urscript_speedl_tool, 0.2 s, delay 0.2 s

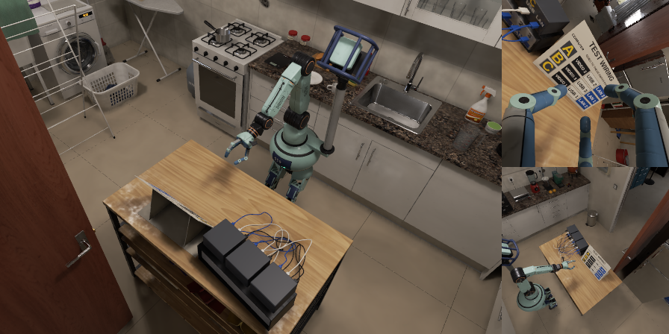R -24 1249 1261, -64 43 -64, -77 -44 47, 63, tips 0 -39 147, 34 20 147, -34 19 147. Base. Camera 1574, 4 72 69, 100 -6 0

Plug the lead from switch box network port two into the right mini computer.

speedl(in_tool([0.000, 0.000, 0.000, 0.00, 0.00, 0.00]), a=5)
rq_move(142)
set_thumb([0.000, 0.000, 0.000])
set_index([0.000, 0.000, 0.000])
set_middle([0.000, 0.000, 0.000])
set_base([0.000, 0.000, 0.00])
